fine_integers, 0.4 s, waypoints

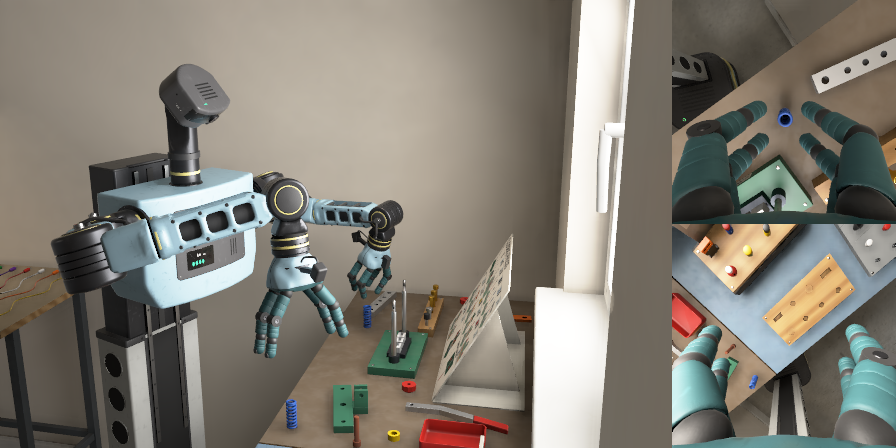R 512 -198 1091, 16 -6 -98, -34 -94 0, 112, tips 19 -66 131, 19 66 131, -19 66 131, -19 -66 131. L 160 501 891, -32 8 -94, 23 97 0, 31, tips 18 24 131, 19 -24 131, -19 -24 131, -19 24 131. Base. Camera 1229 -1064 1581, -58 77 -26, 81 59 -2
51242,-19814,109138,30504,-5396,2662,11170,1858,-6605,13108,1857,6589,13114,-1857,6591,13113,-1857,-6604,13108,16034,50082,89099,-3226,-27855,-538,3130,1830,2373,13142,1857,-2376,13114,-1857,-2356,13102,-1857,2419,13134,0,0,0

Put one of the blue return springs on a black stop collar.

51271,-19831,109114,30510,-5401,2677,11170,1858,-6583,13117,1857,6567,13123,-1857,6567,13123,-1857,-6567,13123,14321,50343,84399,-1985,-27866,-321,3098,1830,2375,13138,1857,-2385,13109,-1857,-2317,13129,-1857,2401,13139,1,-6,-4
